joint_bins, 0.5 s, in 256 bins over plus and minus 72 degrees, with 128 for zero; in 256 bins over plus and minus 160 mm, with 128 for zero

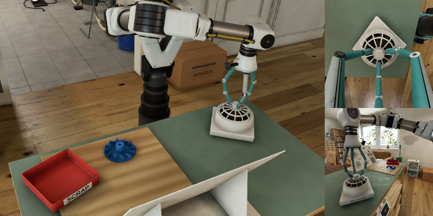R joints 120 6 -104 92 -68 79 104, 446 137 118, 1 0 -100, -91 41 -1, 42, tips 0 -27 199, 24 14 200, -24 14 200. Torso joints 259. Camera 1292 -591 826, -73 36 -58, 40 91 6

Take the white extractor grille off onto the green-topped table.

127 128 127 129 127 127 129 28 128 136 128 121 124 128 133 125 128 128
